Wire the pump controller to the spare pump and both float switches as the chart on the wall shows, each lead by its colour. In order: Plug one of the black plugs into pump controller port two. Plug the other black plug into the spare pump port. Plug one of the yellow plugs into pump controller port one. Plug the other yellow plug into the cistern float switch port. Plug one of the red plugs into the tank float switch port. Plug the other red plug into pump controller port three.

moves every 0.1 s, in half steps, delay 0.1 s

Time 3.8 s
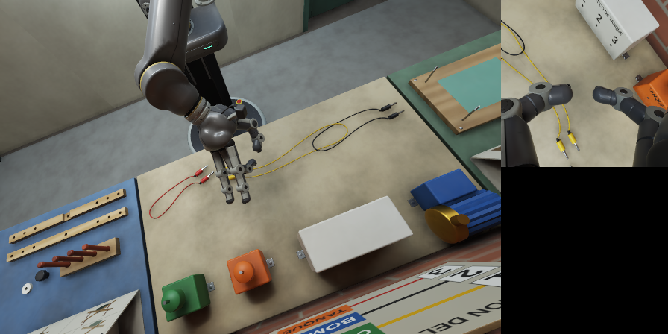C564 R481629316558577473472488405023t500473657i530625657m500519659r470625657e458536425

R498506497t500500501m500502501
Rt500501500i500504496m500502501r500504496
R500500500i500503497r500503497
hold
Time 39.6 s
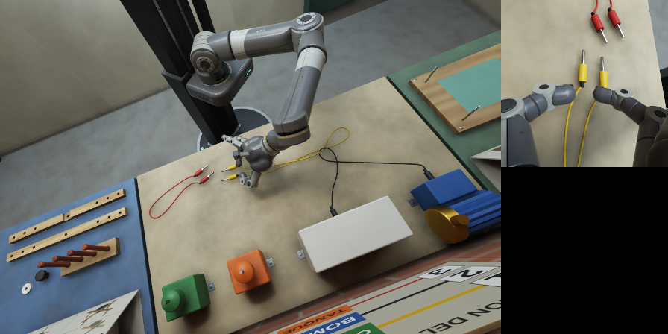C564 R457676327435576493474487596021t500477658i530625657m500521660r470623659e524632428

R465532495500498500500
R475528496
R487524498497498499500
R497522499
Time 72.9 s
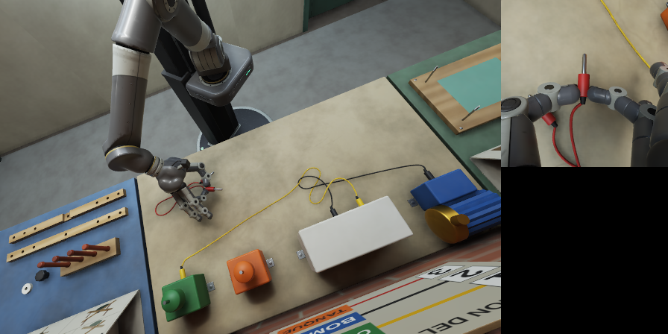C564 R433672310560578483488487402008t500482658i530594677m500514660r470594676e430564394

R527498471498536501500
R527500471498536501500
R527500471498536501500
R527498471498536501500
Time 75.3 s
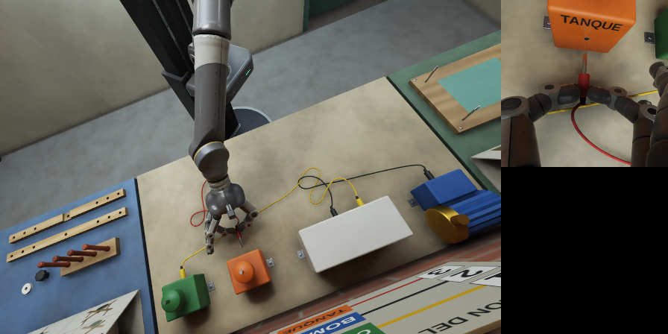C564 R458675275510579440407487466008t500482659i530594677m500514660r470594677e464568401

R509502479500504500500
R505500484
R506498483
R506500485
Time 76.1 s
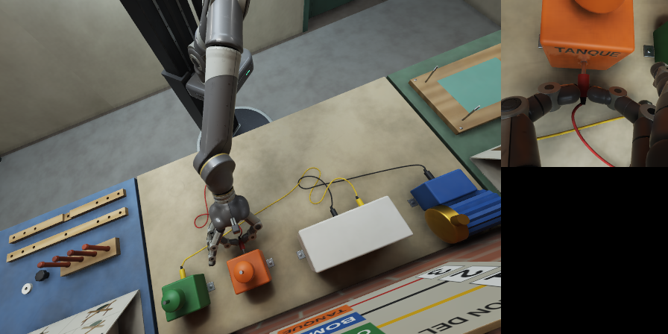C564 R461675268508580440406486468008t500482659i530595677m500514660r470594676e471574395

R507500484t500511494m500482489
Rt500513492m500480487
Rt500514491m500477485
R503500494t500516490m500475483
Rm500474482
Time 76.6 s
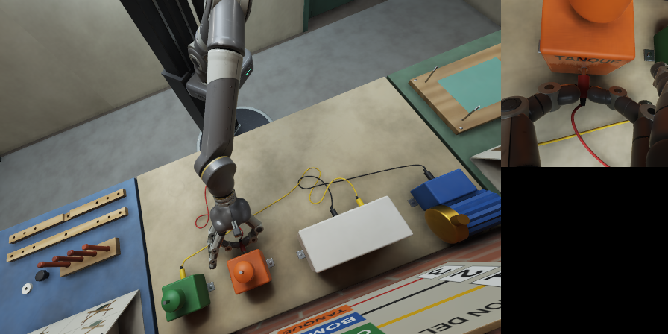C564 R462675266509580440406486468008t500482659i530595677m500514660r470594676e471576394

hold
R501498497
R500500500t500513492m500480487
R500500500t500505497m500493496
Rt500499500m500501500
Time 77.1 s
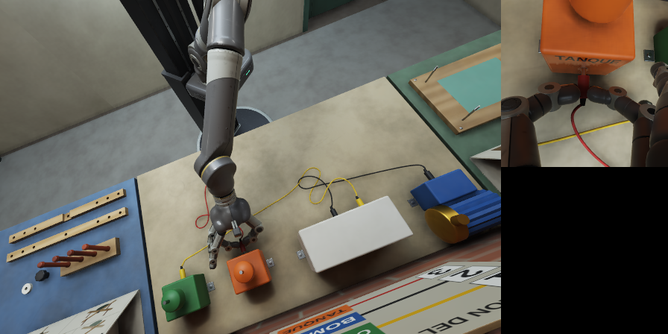C564 R462675266509580440406486468008t500482659i530595677m500513660r470594676e471576394

Rt500498500m500502500
Rt500496500m500504500
Rt500496500
Rt500498500i500510495m500503500r500510495
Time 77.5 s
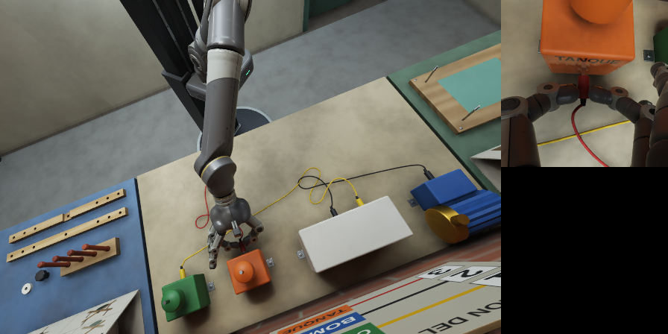C564 R462675266509580440406486468012t500480659i530595677m500516660r470594676e471576394

Ri500517491r500517491
R499500503i500521487r500517491
R495504512500498500500i500518487r500516490
R492508523500496500500t500506500i500515488m500496500r500516488
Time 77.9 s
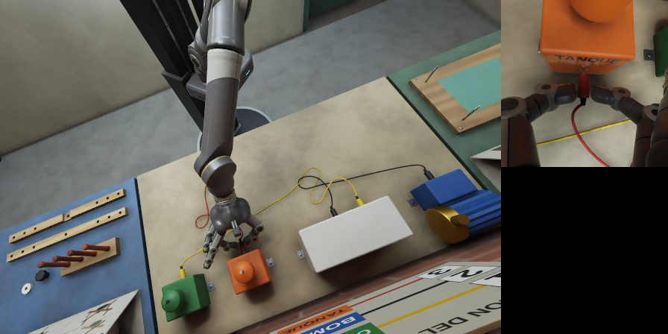C564 R462675266509580440406486468016t500479658i530612667m500518660r470610668e471575394

R489508525t500503498i500509492m500496498
R491506521500498500500t500508496i500500499m500489494r500502498
R497504511t500501499i500502498m500498499r500503497
Rt500506497i500498502m500492496r500498502
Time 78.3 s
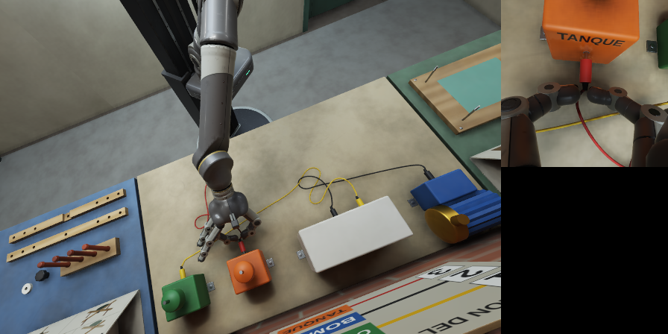C564 R460677271510579440407486466005t500483657i530621660m500512657r470621660e468572396

R502502495t500510494i500496503m500485492r500494505
R506502485t500513493i500492506m500482490
R510500481t500511494i500492506m500485492r500492506
R511500475t500508496i500492506m500488495r500492506
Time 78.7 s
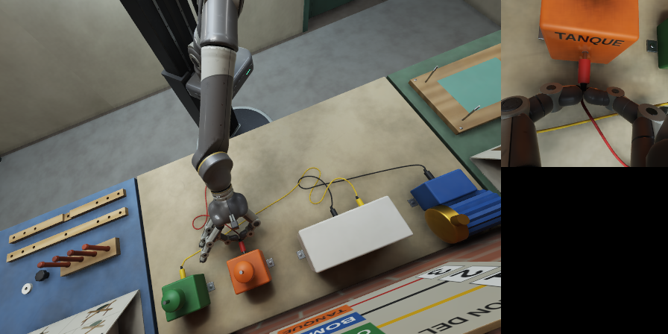C564 R460677270510580440407486466001t500485656i530617663m500510656r470616664e468573396

R513500470t500505498i500492505m500493498r500492505
R513502470i500492505m500493499r500492505
Ri500492505m500494498r500492505
R508502486t500504499i500492505m500494499r500492505
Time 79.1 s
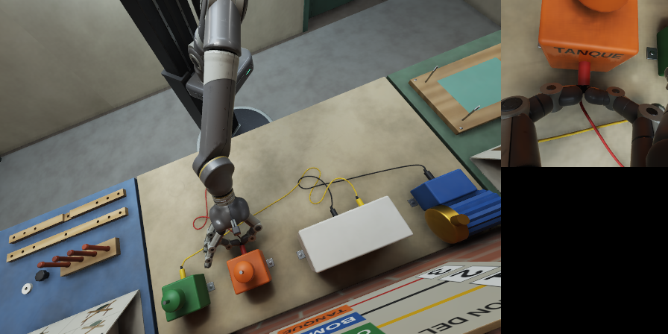C564 R461677267510580440407486466002t500485656i530608669m500511657r470607670e469575393

Ri500492504r500492505
Ri500492504r500494503
Ri500493503m500493498
R505502493t500501500i500503499m500497499r500505497
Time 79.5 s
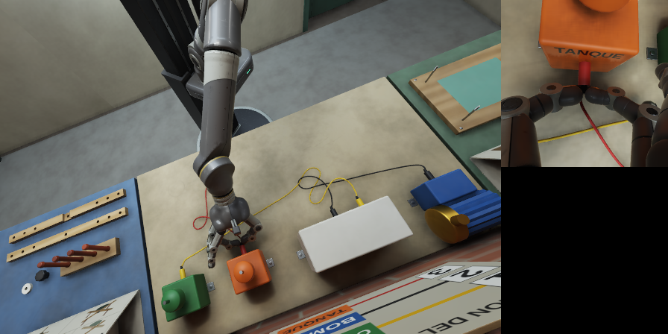C564 R461677267510580440407486466002t500485656i530598674m500511658r470599675e469575393

R501500502t500496501i500515492m500504501r500516490
R496490518t500492502i500523486m500509502r500522485
R488476536t500491502i500517489m500510502r500521485
R480460555502498499500i500515489r500513490
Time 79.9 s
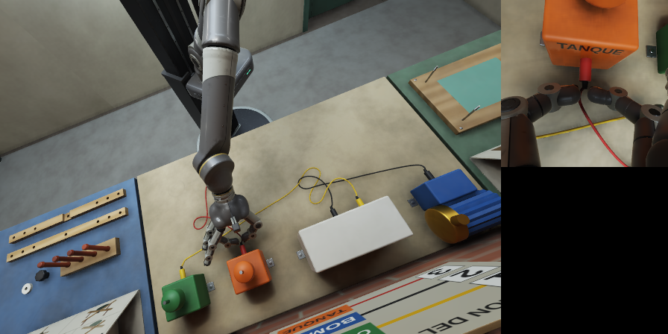C564 R460674271510579440407486466015t500480657i530616664m500518660r470618662e468571398

R475452565502494499500t500497501r500507494
R474458556502482499500t500499500m500501500r500502498
R476468543502470499500i500502498
R479478528502464499500
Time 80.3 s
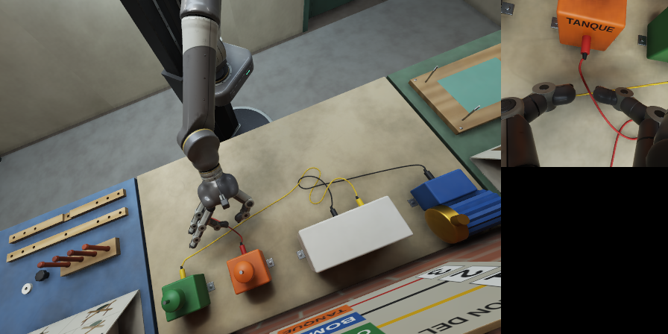C564 R456666282516579441411487457021t500477658i530624658m500521660r470624657e459563407

R483484523502462499500
R486486520500462500500
R486486517499462498500
R486486515501462497500
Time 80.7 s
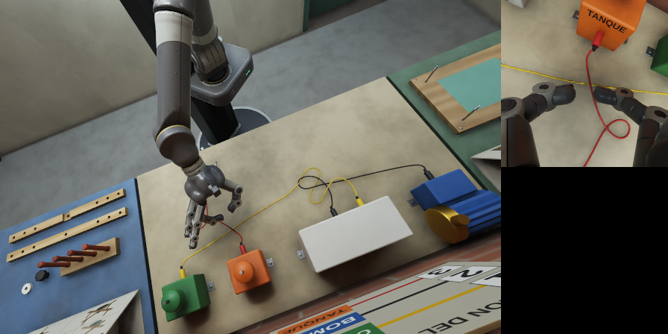C564 R452662288534579449429486431021t500477658i530625657m500521660r470624657e446559408

R484486516502462499500
R485486518502462499500
R485486518502462499500
R486488515501462497500
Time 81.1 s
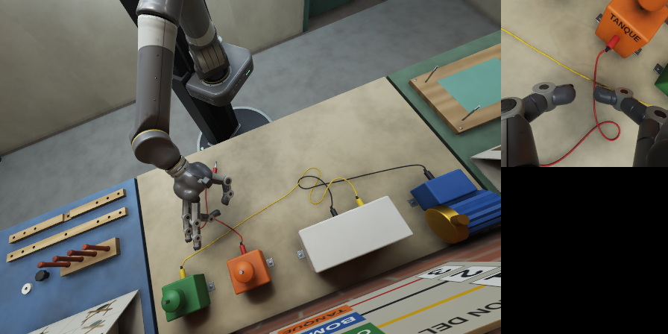C564 R449659292546579460448487415021t500477658i530625657m500521660r470624657e442560405

R486492515501462497500
R486492517500462500500
R486492517500462500500
R486496517502462499500
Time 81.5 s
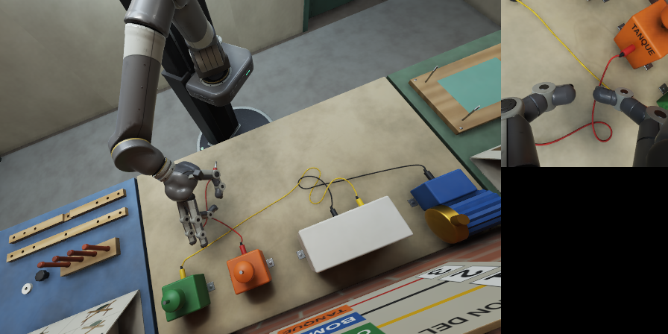C564 R446657296556579476478486403021t500477658i530625657m500521660r470624657e437562398

R486498515502462499500
R486500515502462499500
R488500516502462499500
R488502516502462499500
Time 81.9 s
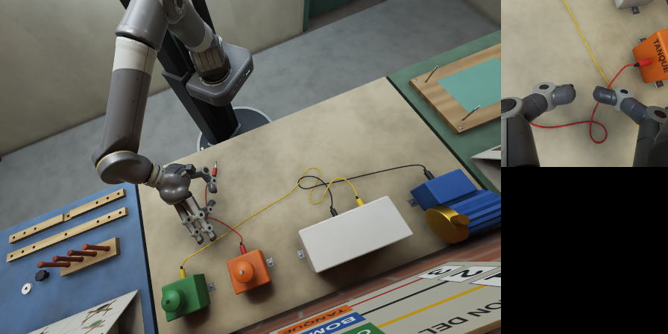C564 R443657300561579494507487401021t500477658i530625657m500521660r470624657e433566391

R488504516502464499500
R488506516502464499500
R488508516502462499500
R488510516501462497500
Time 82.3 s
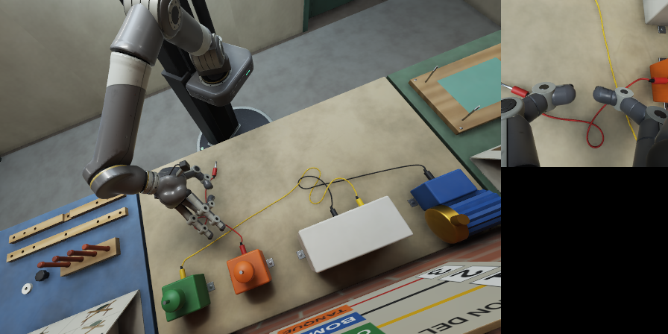C564 R441657304561579509531487406021t500477658i530625657m500521660r470624657e430570386

R489512518502462499500
R489514518500462500500
R490514515500462500500
R491516517502464499500
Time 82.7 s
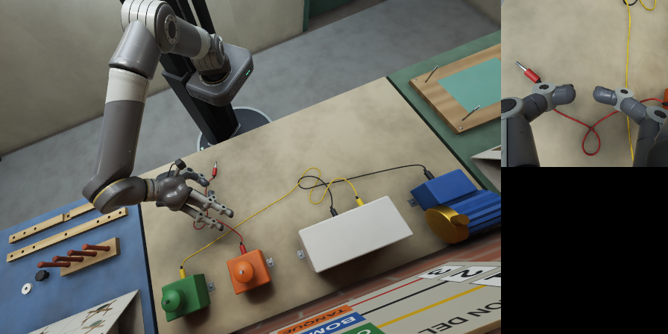C564 R438660308556578526557486419021t500477658i530625657m500521660r470624657e426574380

R491518517502464499500
R489520518501462502500e501524477
R489520518501462502500e504522479
R491520517502462499500e501520481
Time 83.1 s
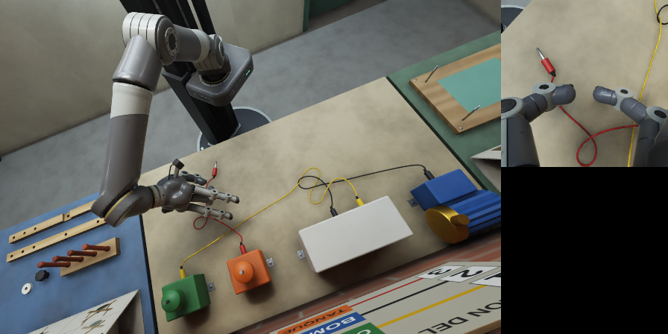C564 R435665313545578543580486442021t500477658i530625657m500521660r470624657e425580374

R491520517502462499500
R491520517501462502500
R492520518501464502500
R492520518500464500500
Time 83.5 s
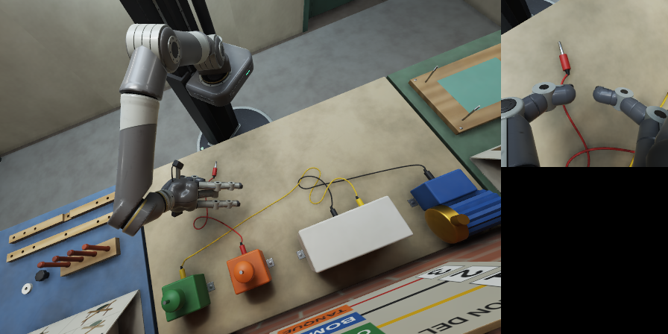C564 R433669316532578553592487464021t500477658i530625657m500521660r470624657e425583372

R492518518500464500500
R493516516501468502500
R495512512501476502500
R497506506502486499500
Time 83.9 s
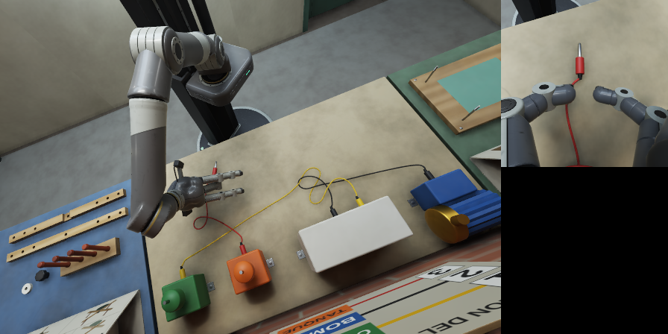C564 R431673320518578560598486488021t500477658i530625657m500521660r470624657e427584371

hold
hold
hold
R504514516499500503500
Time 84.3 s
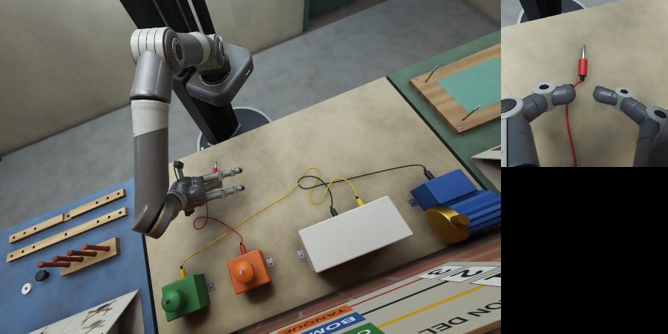C564 R431673320516578561599486492021t500477658i530625657m500521660r470624657e427585370

R506526531
R508530539
R506532540500498500500
R505528529
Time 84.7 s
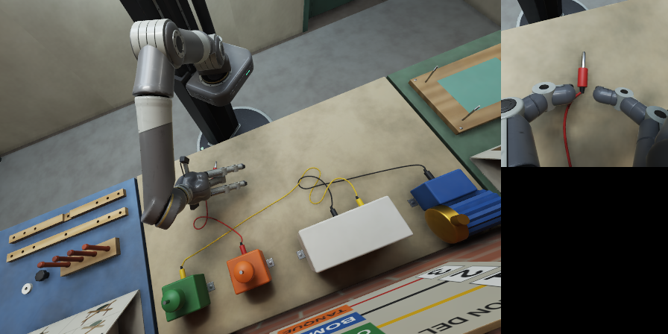C564 R432680328515578561599487493021t500477658i530625657m500521660r470624657e429581373

R504522516
R501522506
R499520503
R500512500
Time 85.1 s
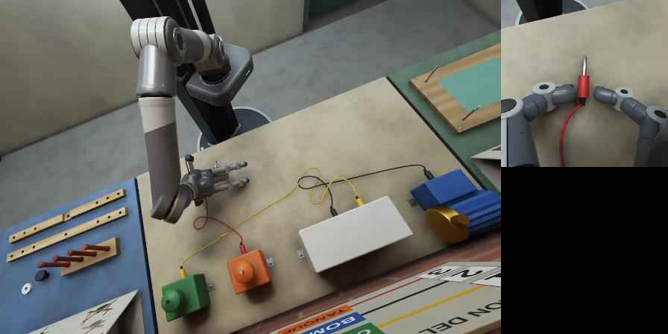C564 R433684330514578561599487493021t500477658i530625657m500521660r470624657e429581373

hold
hold
Rt500504501m500496500
Rm500495500
R500502500500500500500t500504501m500495500
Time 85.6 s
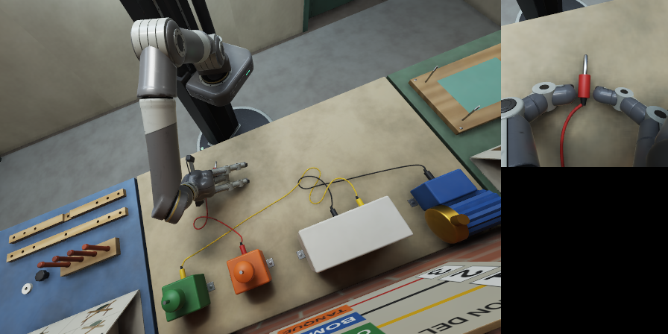C564 R432685330514578561599488493018t500478657i530625657m500520660r470624657e429581373

Rt500504500m500495500
Rm500495500
Rt500503500m500499500
Rt500500499i500499501m500496498r500500501
